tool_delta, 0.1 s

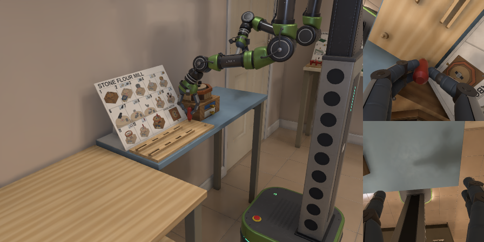R 333 346 1705, 1 100 0, 61 0 79, 126, tips 0 -75 145, 12 74 147, -12 74 147. L 19 497 1337, 1 100 0, -99 1 14, 13, tips 0 14 144, 12 -15 146, -12 -16 146. Base. Camera 1387, -1 38 92, 100 3 0

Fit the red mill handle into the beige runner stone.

R500500500t500500500i500500500m500499500 L500500499500500500487t500468479i500527487m500527487 B500500500
